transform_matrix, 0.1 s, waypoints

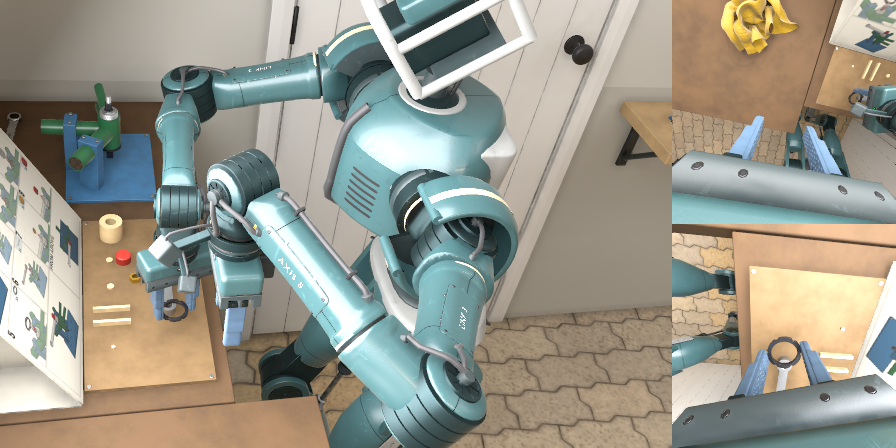R 395 44 61, 0 0 -100, 95 31 0, 44. L 355 280 293, 0 0 -100, 1 -100 0, 56. Base. Camera 496 950 1040, -27 -72 -64, -96 22 16
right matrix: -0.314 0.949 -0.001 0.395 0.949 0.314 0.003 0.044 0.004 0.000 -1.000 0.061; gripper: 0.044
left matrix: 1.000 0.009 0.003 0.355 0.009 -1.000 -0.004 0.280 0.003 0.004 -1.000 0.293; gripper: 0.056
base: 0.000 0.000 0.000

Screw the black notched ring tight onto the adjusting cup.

right matrix: -0.513 0.858 -0.007 0.413 0.858 0.513 0.001 -0.032 0.005 -0.006 -1.000 0.100; gripper: 0.034
left matrix: 1.000 0.002 0.000 0.355 0.002 -1.000 -0.001 0.280 0.000 0.001 -1.000 0.293
base: 0.001 0.001 -0.001
